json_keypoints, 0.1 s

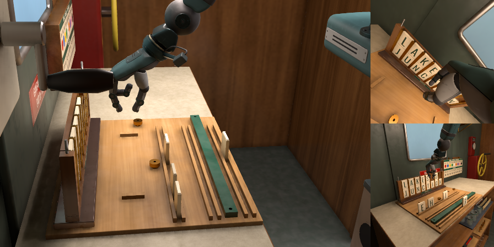R 133 645 182, 7 3 -100, 4 100 3, 11, tips 15 29 124, 15 65 126, 6 44 72. Base. Camera -822 670 597, 89 -15 -43, -15 -99 3
{"arm": {"points": [124.2, 641.5, 301.1, 132.4, 629.9, 181.0, 133.6, 660.5, 182.0], "thumb": [15.0, 28.9, 124.0], "index": [15.3, 65.2, 125.6], "middle": [6.4, 44.0, 72.2]}, "base": [0.0, 0.0, 0.000]}

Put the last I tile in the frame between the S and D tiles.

{"arm": {"points": [136.2, 601.0, 271.5, 150.4, 587.5, 152.1, 150.5, 618.1, 152.6], "thumb": [14.8, 29.1, 124.0], "index": [15.7, 64.8, 125.4], "middle": [6.4, 44.3, 73.1]}}
